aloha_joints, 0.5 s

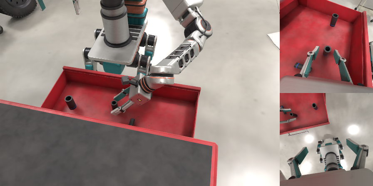R joints 141 14 -95 93 -93 112 -138, 495 -21 1052, 0 0 -100, 0 -100 0, 144. L joints 67 42 -43 78 123 -92 -32, 696 237 771, 12 -68 -72, -99 -17 0, 60. Torso joints 167. Camera 1174 497 1527, -58 -19 -79, -25 97 -5
[1.172, 0.726, -0.754, 1.363, 2.143, -1.598, -0.565, 0.42, 2.465, 0.239, -1.654, 1.627, -1.615, 1.963, -2.409, 1.00, 0.167]

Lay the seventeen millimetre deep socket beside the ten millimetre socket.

[1.170, 0.724, -0.754, 1.363, 2.138, -1.594, -0.566, 0.00, 2.464, 0.238, -1.654, 1.627, -1.615, 1.963, -2.409, 1.00, 0.167]
